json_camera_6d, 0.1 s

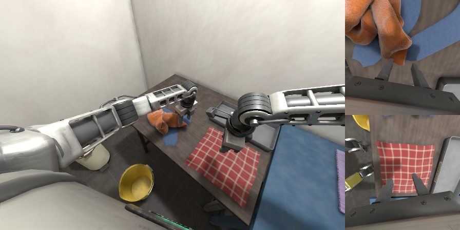R 195 105 433, 5 57 82, 39 -77 51, 50. L 71 26 659, 0 67 74, 80 -44 40, 48. Base. Head 18 48. Camera 1354, 0 -67 -74
{"right": {"position": [0.195, 0.105, 0.433], "rotation": [-0.921, -0.291, 0.259, 0.386, -0.770, 0.508], "gripper": 0.050}, "left": {"position": [0.071, 0.026, 0.659], "rotation": [-0.595, -0.598, 0.536, 0.803, -0.442, 0.399], "gripper": 0.048}, "base": [0.000, 0.000, 0.000], "head": [0.315, 0.838]}

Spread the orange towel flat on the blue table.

{"right": {"position": [0.195, 0.105, 0.433], "rotation": [-0.921, -0.291, 0.259, 0.386, -0.770, 0.508], "gripper": 0.050}, "left": {"position": [0.072, 0.039, 0.671], "rotation": [-0.595, -0.599, 0.536, 0.804, -0.443, 0.397], "gripper": 0.048}, "base": [0.000, 0.000, 0.000], "head": [0.315, 0.838]}
